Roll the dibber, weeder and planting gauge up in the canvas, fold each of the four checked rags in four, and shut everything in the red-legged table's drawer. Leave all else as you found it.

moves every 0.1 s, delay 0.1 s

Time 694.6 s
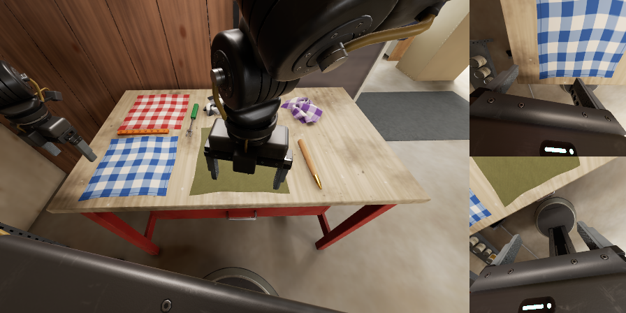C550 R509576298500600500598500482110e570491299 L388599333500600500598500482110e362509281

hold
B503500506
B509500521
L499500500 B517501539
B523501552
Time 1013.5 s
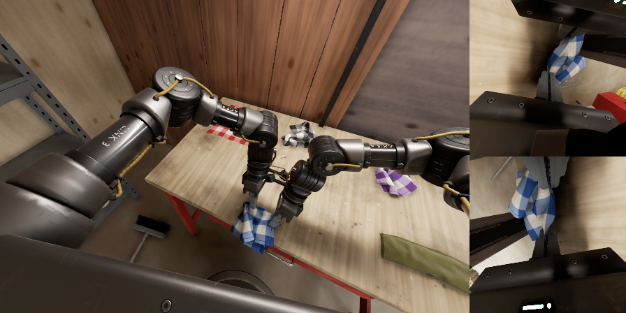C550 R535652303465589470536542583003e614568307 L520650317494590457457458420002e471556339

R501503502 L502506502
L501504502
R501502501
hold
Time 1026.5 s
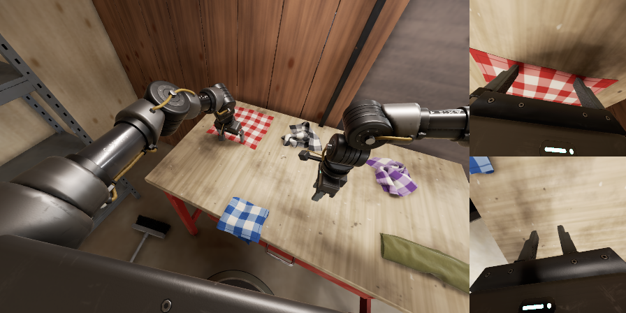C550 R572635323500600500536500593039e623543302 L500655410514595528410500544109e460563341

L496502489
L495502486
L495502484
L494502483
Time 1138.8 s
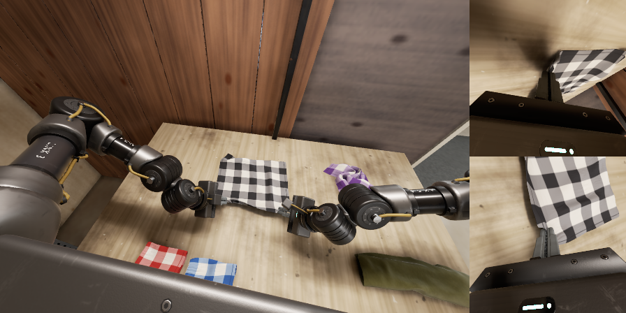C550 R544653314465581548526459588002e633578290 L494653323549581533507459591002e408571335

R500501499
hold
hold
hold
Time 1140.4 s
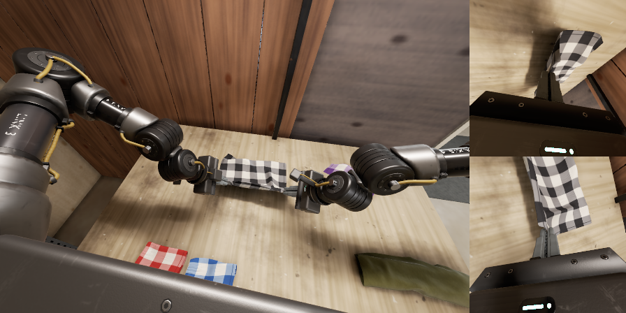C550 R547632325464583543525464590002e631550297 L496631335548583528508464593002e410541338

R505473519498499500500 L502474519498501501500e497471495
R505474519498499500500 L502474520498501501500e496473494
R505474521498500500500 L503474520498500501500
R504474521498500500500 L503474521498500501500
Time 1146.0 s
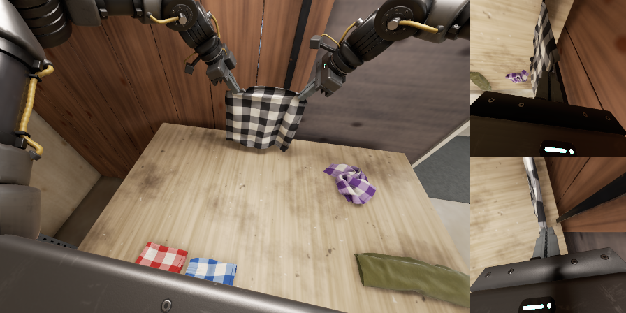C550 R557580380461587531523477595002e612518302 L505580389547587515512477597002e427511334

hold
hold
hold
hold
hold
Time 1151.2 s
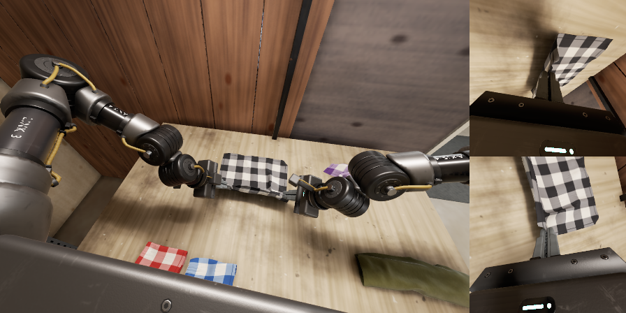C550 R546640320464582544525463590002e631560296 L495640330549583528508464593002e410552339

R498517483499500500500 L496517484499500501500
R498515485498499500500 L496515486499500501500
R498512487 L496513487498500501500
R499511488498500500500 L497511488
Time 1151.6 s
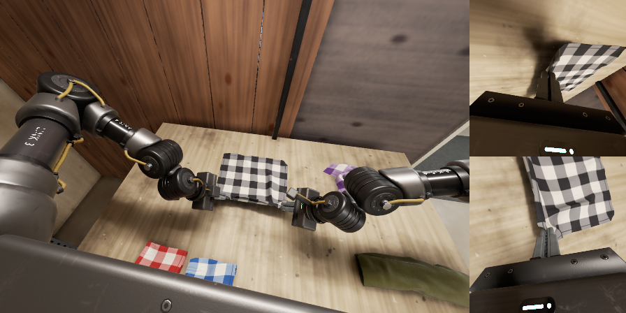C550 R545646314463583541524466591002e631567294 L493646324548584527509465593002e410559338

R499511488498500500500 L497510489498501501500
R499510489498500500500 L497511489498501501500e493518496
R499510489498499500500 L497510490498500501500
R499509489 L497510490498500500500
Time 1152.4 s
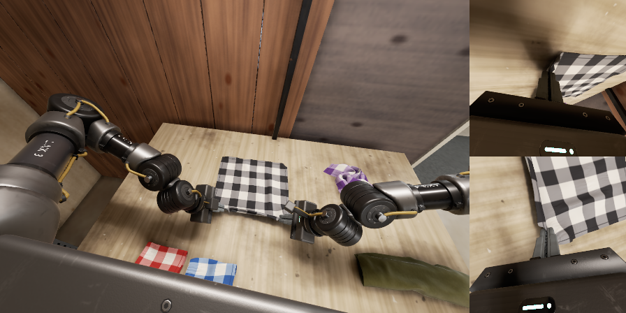C550 R544653307463585537524470592002e632573292 L492653316548585522510470595002e408568336

hold
hold
R500501498499500499500 L498501499
R500501497 L498501498499501501500
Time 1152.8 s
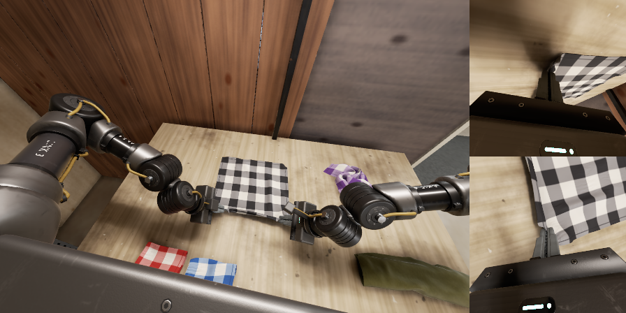C550 R544653307463585537524470592002e631573293 L492653316548585522510470595002e408569336

R501501496498500499500e496493506 L498501497498501502500
R501501496497499499510 L498501496497500502510
R501501495495499499506 L498501495496500503506
R500501494494499499511 L497502495495501503511
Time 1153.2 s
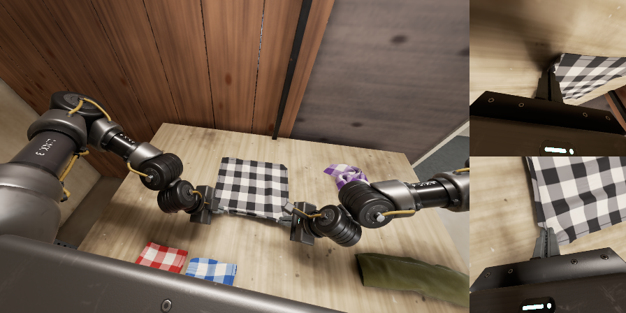C550 R544653306463587534523473594007e630571295 L492653315546587519511474596002e410566337

R499500495494499499500 L498501495495502503500
R499500495493499499514 L498500495494501503513
R500500496493499499500 L499500496494501503500
R500500495493498499507 L499500496494501503507
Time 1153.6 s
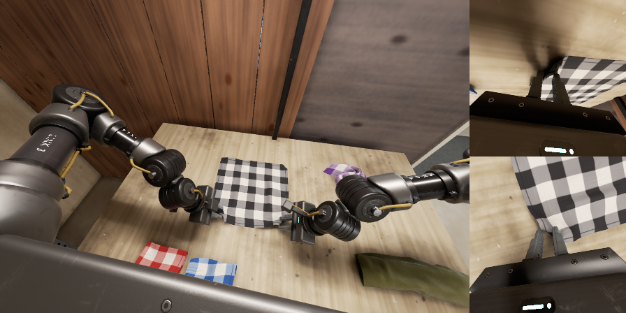C550 R543653304464590525522482596020e627567298 L491653313543590511513482597019e413563339

R500500495493499499500 L498500495494502504500
R500500495493499499503 L498499495494501504504
R500501494494499498500 L497500495495501504500
R499501493495499498500 L496501494496501504500
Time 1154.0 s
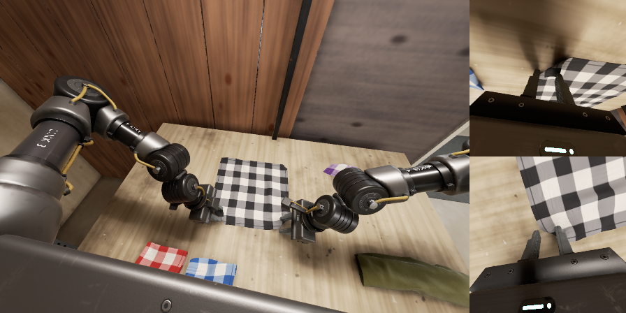C550 R544653302465592516520491598030e625564301 L490653311538592503516491598030e416559340

R500501491495499497500 L495501493497501505500
R501501490496499496500 L494501492497500505500
R501501490496499495500 L493501491498500506500
R500501490496500495504 L493501491498500506503
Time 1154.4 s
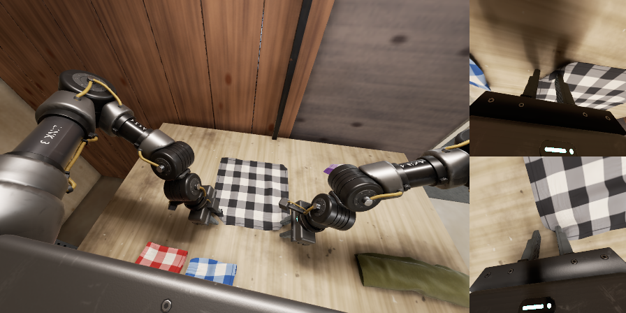C550 R544654298469595509518496598030e620562304 L488654308532595498517496599030e421557341

R500501490497500495500 L493501491499501506500
R501501490497500495500 L493501491499501505500
R502501490498500496500 L493501490499500505500
R502500490498500496500 L493501490500500504500
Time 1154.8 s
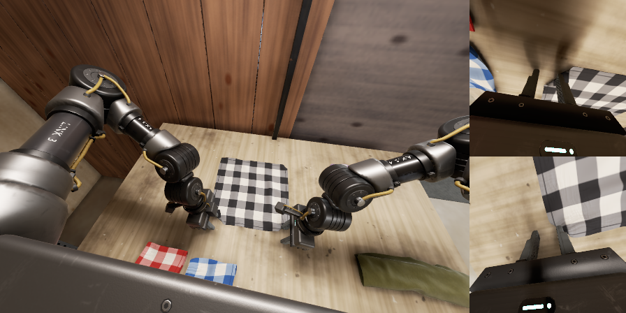C550 R544654294476597505518499598034e614560308 L485654305525597496518499598033e427555343

R502500490499500497500 L492500490500500504500
R501500490499500497500 L492499490500500503500
R502499491499500497500 L492498492500500503500
R502496492498500497500 L493497493500500503500
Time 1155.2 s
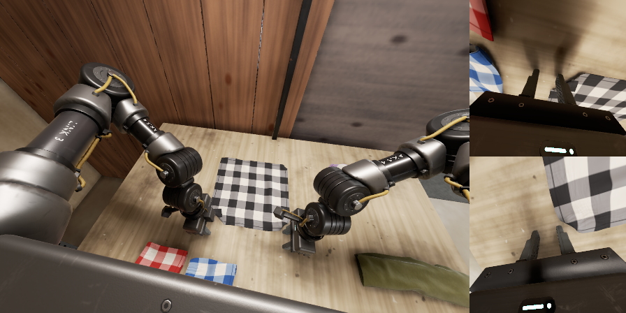C550 R545654290480598503518500598034e609559310 L482654301520598496518500598033e431555343

R503492494497500497500 L493493495499500504500
R504489495497499497500 L493489498497500504503
R504487497496499498500e498481503 L494486500497500503500
R504487498496500499500e502481501 L495487500497501502500
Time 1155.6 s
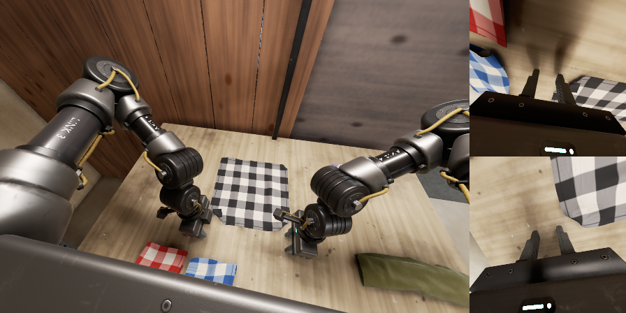C550 R546651288484599500517503598034e607553312 L479651299515599494518504598033e433549343

R503490499497500499500 L496490501497501502500
R502493499 L498494501
R501497500499500500500 L499497501
hold
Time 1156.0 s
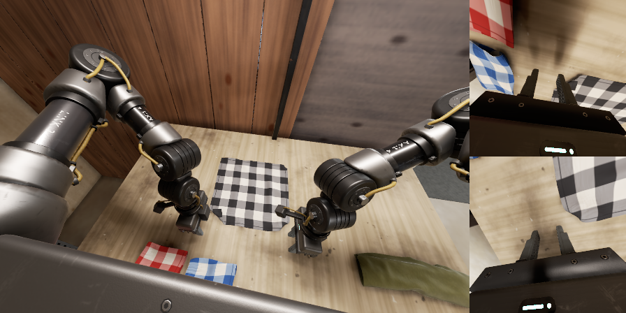C550 R547647287485599496517506598034e607549312 L477647299512599491518507598036e432546343

R500500500
hold
hold
R500500501 L500499501500498500500
R500500502500500500503 L500499502500496501500
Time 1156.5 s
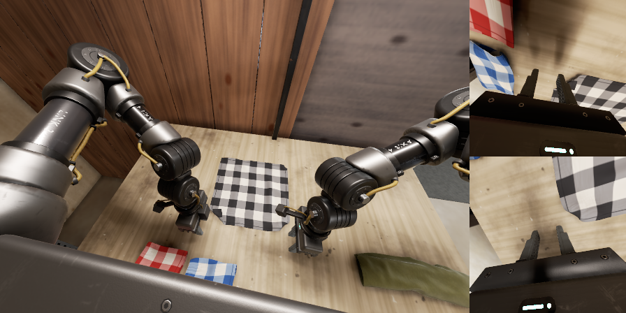C550 R547647287485599496517507598034e608549312 L477647300513599491518507598036e431546343

R500499504500500499500 L500498504500492501500
R501498506501500499504 L500497506499489502500
R501498508501500499500 L500496508499486502500
R501498509501500499500 L500496509500484502503
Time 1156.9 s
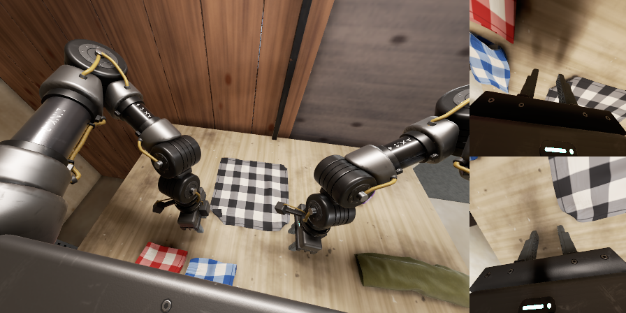C550 R548647290486599496517506598038e607548312 L477646302511599492503508600036e431543343

R500498509501500499500 L500496509500483502500
R500497509501500498500 L500496510499482502500
R501497510501500498500 L500495510499482502500
R501497510501500499503 L499495510500482502500
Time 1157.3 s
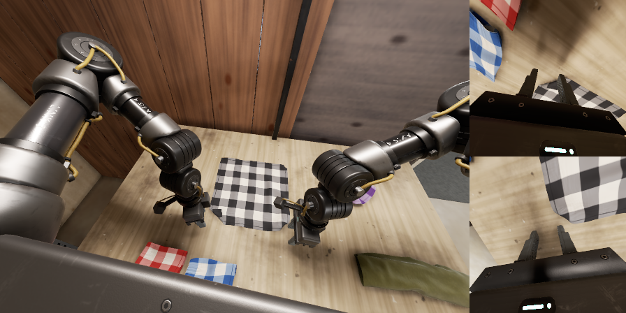C550 R548646294488599498518504598038e606546312 L477644306511599494478509597039e430540343

R501498509501500499500 L499496510500483502500
R501498509501500499504 L500496510500483502503e495501499
R500498509501500498500 L501495510500482502500e493501500
R500498509501500498500 L500495509500482502500e496497500
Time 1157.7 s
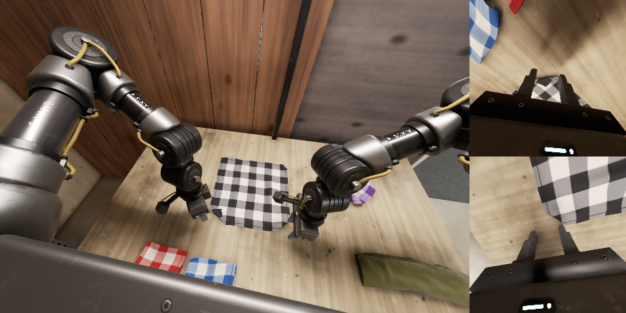C550 R548645297490599499518503598042e605544312 L477642310509600496453508588042e428539342

R500497509 L499495510500483502500e500493499
R501498509501500499500 L500496510500483502500e501493499
R501498510501500499500 L501496509500482501500e499493499
R501499509501500499503 L501497509500482501503
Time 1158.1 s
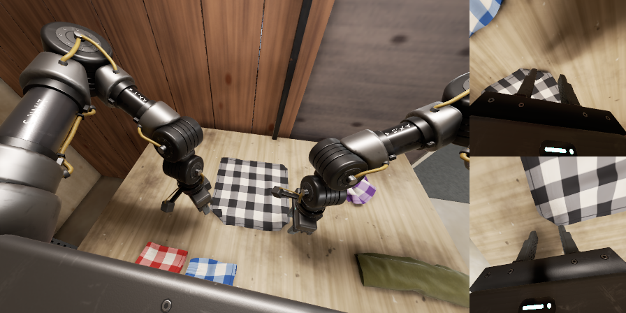C550 R548644301492600500518501598042e605542312 L477640314507600498433507574042e428537342

R500499509501500499500 L501497509500483501500
R500499509501500499500 L502498509499483501500
R500499509 L503500508499482501500
R501500509500500499500 L503501507499482501500
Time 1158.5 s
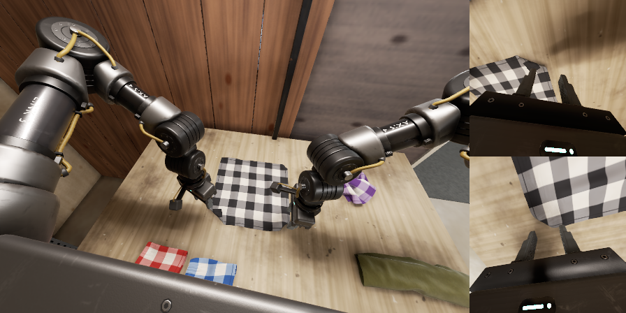C550 R548643305493600501518500598045e604542312 L478640318506600499416506554045e429535342

R501501508 L503501507499483501500
R500501508500500499500 L503501507499483501500
R500501508500500499500 L504501507500482501500
R500501508 L504501507500482501500
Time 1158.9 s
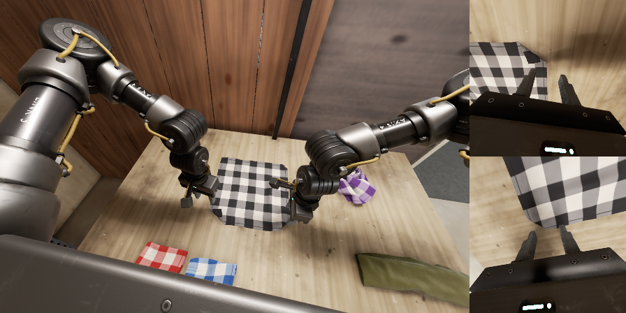C550 R548644308494600501518500598045e604541313 L479640321505600499405505531045e430536342

R500501509500500499500 L504501508499483501500e505498500
R500501509 L503501508499483501500
R500500508500499499500 L503501507500482501500
R500500508 L503502507500482501500
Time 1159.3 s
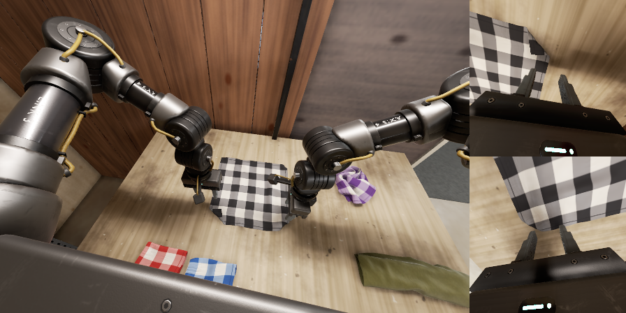C550 R548644312496600500517500599045e603541313 L481641324504600499400504506045e431535342

R500500508 L504502507500483501500
R500501509500500499500 L504501507499483501500
R500501508 L504501507499482500500
R499501508 L503501508500482500500
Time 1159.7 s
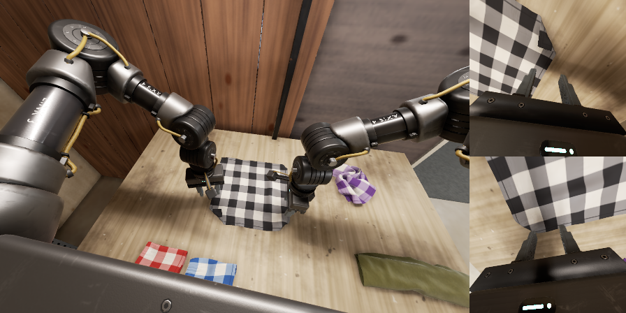C550 R548644316497600500517500599045e602541313 L482641327503600499402503481045e432537342

R499501508 L503501508500482501500
R500501509500500499500 L504501507500483501500e507499500
R501501509e496497501 L504501507500483501500
R501500508e496496501 L504501507500483501500
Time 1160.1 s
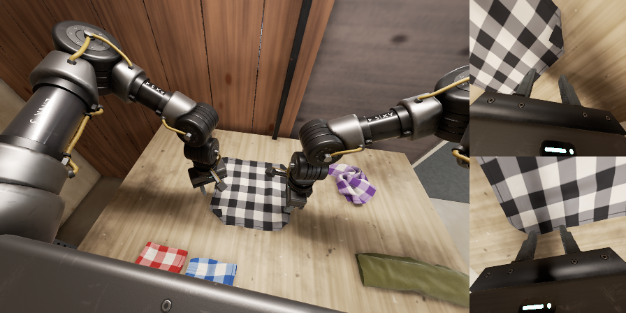C550 R548644319497600500517500599045e600541314 L484641330502600500410502457045e434536342

R500500508500500499500 L504501507500483500500
R499501508 L504501507500482500500
R500502508 L503502507500482501500
R500501509 L503501508500482501500
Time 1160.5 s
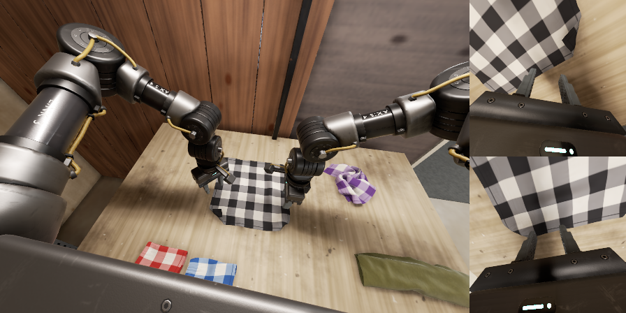C550 R548645323498600500517500599045e599541314 L485643333501600500423501436045e435538343

R501500509500500499500 L504501507500482501500
R500501508 L504501507500482501500
R500502508 L504503507500483500500
R500503508500499500500 L504505508500483500500
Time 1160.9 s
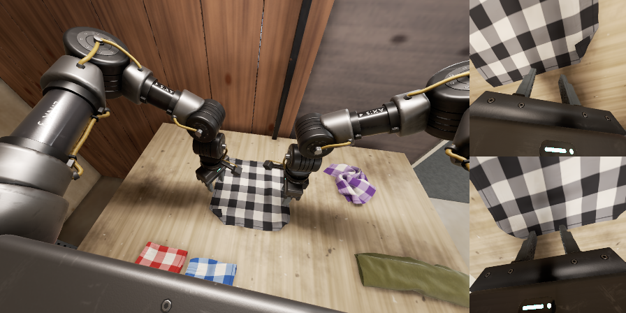C550 R548646326499600500517500599045e598541315 L487643336500600500442500418045e436540343

R500505509 L504507507500483500500
R500507509 L505510507500482500500e505507501
R500508509 L505512507500482500500
R500509509500499499500 L505513507500483501500
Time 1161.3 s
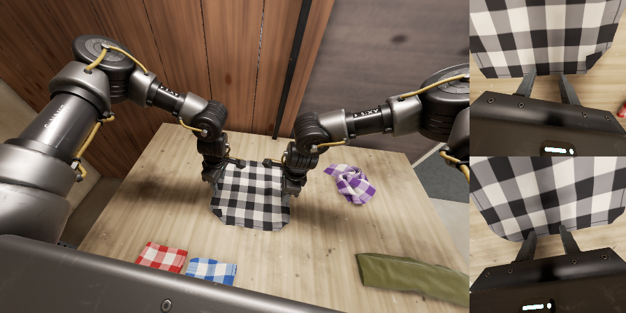C550 R549648330499600500516500599045e597543315 L489647339500600500465500406045e438543343

R501509508 L505512506500485500500
R501507507 L505510506500487500500
R500505505 L503507504500491500500
R500503503 L502504502501494500500
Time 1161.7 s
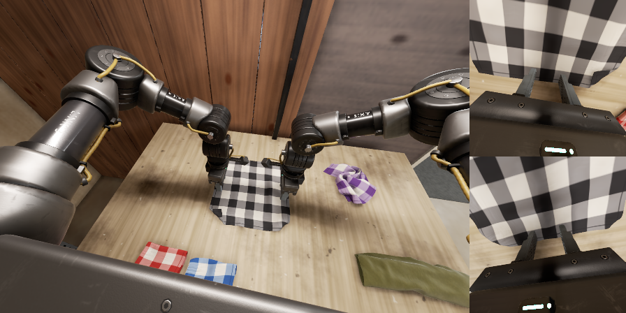C550 R549651333500600500515500599045e595546316 L491651341500600499483499402045e440547343

hold
R500500500 L500501500500499500500
L500500500
hold
